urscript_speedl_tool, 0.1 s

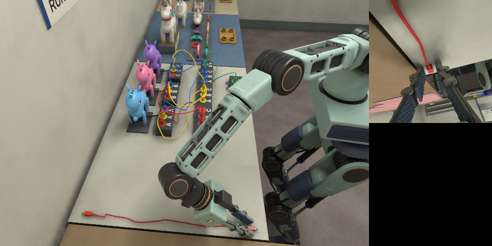R 178 726 332, 71 70 -6, 9 0 100, 24. Base. Camera 749, 0 70 72, 100 -1 0

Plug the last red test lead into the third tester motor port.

speedl(in_tool([0.000, 0.000, 0.000, 0.00, 0.00, 0.00]), a=5)
rq_move(210)
set_base([0.000, 0.000, 0.00])
